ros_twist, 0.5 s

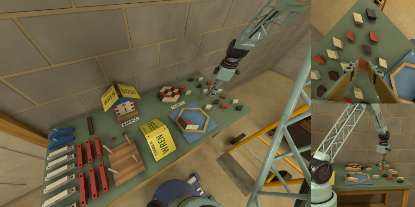R 794 182 87, 1 0 -100, -99 -13 -1, 33. Base. Camera 46 250 671, 54 34 -77, 53 -85 0

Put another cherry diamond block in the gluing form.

twist: {linear: {x: -0.218, y: 0.075, z: 0.007}, angular: {x: -0.01, y: 0.00, z: -0.50}}
gripper: {position: 0.025}
cmd_vel: {linear: {x: 0.000, y: 0.000}, angular: {z: 0.000}}
